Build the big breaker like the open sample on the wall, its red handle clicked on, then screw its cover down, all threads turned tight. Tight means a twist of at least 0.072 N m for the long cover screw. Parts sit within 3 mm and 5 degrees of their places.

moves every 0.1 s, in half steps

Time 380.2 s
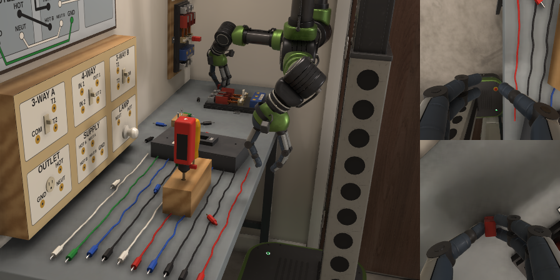C522 R515651776516598509567496426010t500487644i512514646m488513646e596585723 L541634549499600495407501537025t500521646i512480647m488479647e567584631

Rt500532480
R503490501m500472485
R503478501
R502462499t500531481
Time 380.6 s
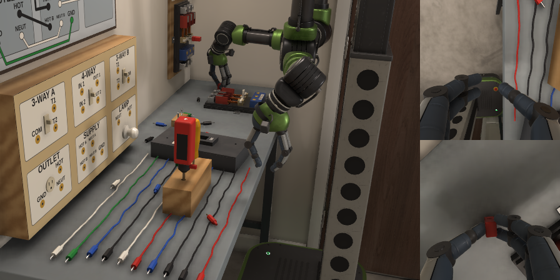C522 R515650776516598509567496426009t500488643i512514646m488513646e597585723 L541634549499600495407501537025t500521646i512480647m488479647e567584631

R502454499
R502462499
hold
hold
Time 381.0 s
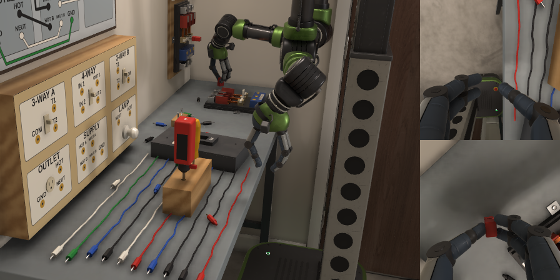C522 R516644776516598509567496426009t500488643i512514646m488513646e597585723 L541634549499600495407501537025t500521646i512480647m488479647e567584631

hold
hold
R502478496
R508456486500496500500
R522438459500484500500
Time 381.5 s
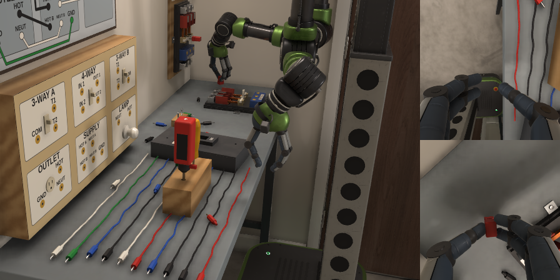C522 R516641776516598509567496426009t500488643i512514646m488513646e597585722 L541634549499600495407501537025t500521646i512480647m488479647e567584631

R538434426498470501500
R552442397498458501500
R561452380498452501500
R566464372499450498500t500530482i500472485
